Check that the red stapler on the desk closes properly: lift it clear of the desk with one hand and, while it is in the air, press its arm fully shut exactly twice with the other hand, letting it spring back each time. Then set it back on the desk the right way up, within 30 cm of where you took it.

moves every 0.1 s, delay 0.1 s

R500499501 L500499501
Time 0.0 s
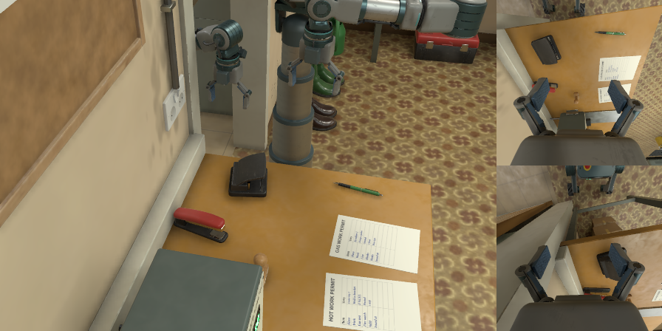C539 R484725597500600500593500463096e427700646 L537679541500600501593500463096e616633547

B499504500
B497514500
B495527500
L507499500 B493541500
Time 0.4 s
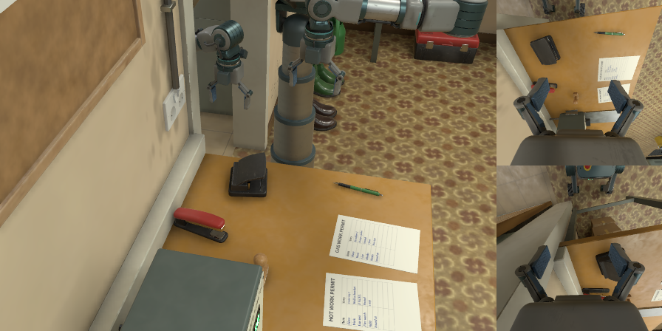C539 R485725597500600500593499463096e429700645 L538679541501600500593499463096e618633546

B491551500
B489559500
B488561501
B489560501
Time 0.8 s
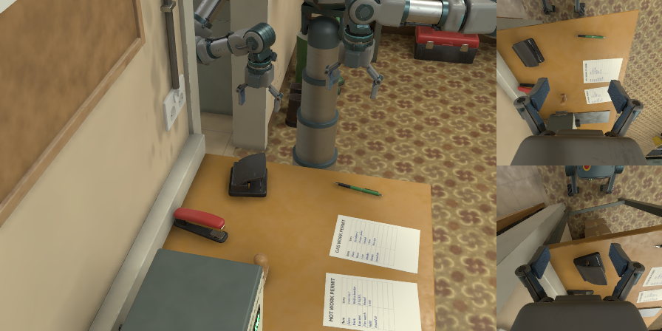C539 R510725592500600500593500463096e451701639 L563679536500600501593500463096e641633543

B490555500
B491548500
B492539500
B495527500
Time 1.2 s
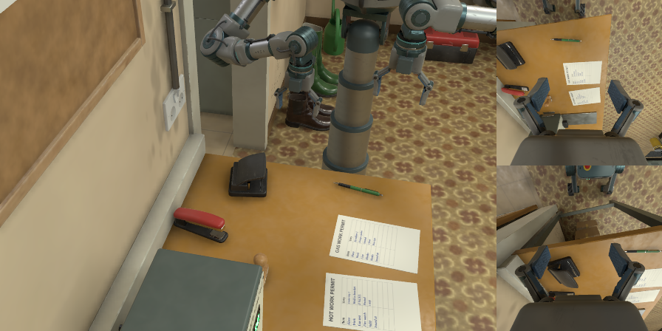C539 R535725587499600500593501463096e474700636 L588680531499600501593501463096e663633537

B497514500
B502508506
B511514517
L497498501 B520528531
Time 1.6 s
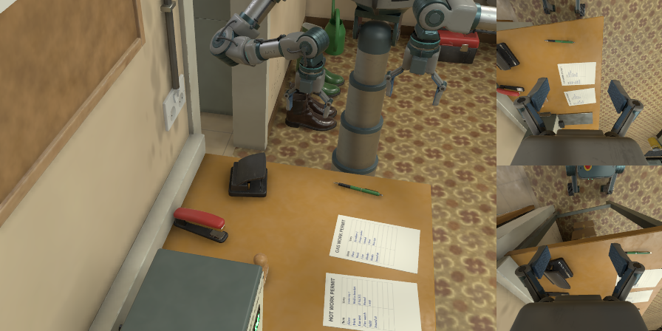C539 R540725585500600500593500464096e481700635 L593679530500600500593500464096e670632535

B526539541
B527543545
B525539540
B519528529
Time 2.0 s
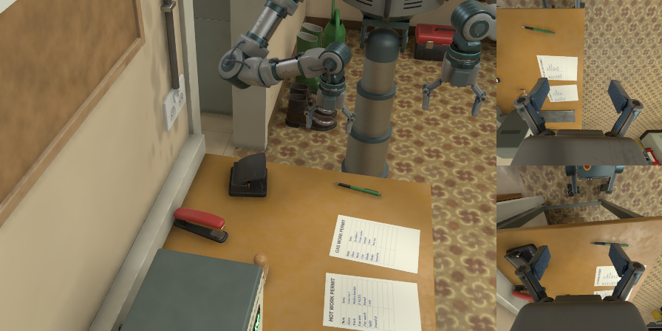C539 R557725563500600500597500476096e494700606 L617679514501600501597500476096e694633532

B509512514
hold
hold
hold
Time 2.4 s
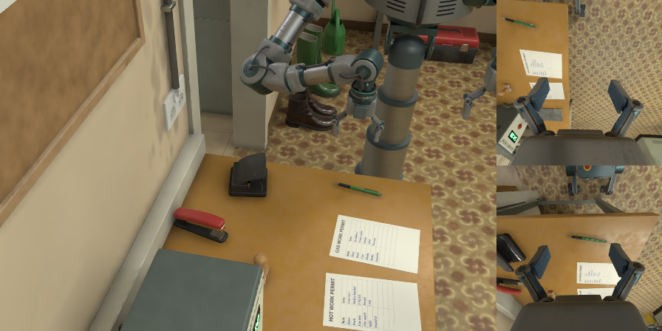C539 R569725556498600500598502480096e501700595 L631680510499600501598502479096e704632529

hold
hold
hold
hold
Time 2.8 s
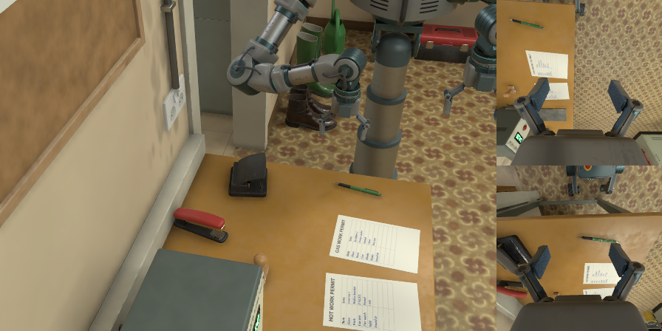C539 R562725558500600500598499479096e499700596 L623679511501600501598499479096e702632530

hold
hold
R497499489500502500462e497493492 L496498502499501500484 B500500500
R493498476500505499500e495485482 L492498503498503499500
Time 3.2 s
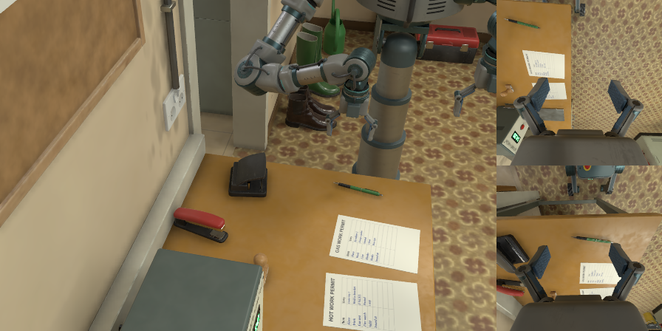C539 R566725557499600500598501479096e501700595 L628679511500600501598501479096e704633530

R490497464500509499500e491475475 L489498503497506499500
R487498456500513500500e489468472 L488499503497508498500
R484498453499516500500e489465473 L487498503496509498500
R480498453499518499500e490467477 L487499504495510499500
